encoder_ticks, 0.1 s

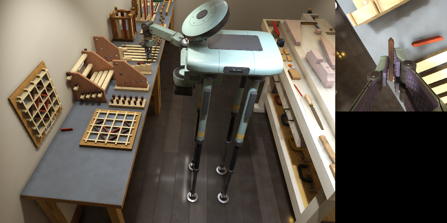R joints 94 102 -88 66 -80 96 -91, 536 -551 111, 1 -1 -100, 90 -44 1, 7. Torso joints 615. Base. Camera 189 1202 1133, 8 -73 -68, -99 -11 -1
3123,3208,1046,2801,1138,3142,1011,7,615,0,0,2048

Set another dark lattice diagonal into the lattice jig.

3170,3241,1088,2935,1180,3165,1080,0,615,0,0,2048
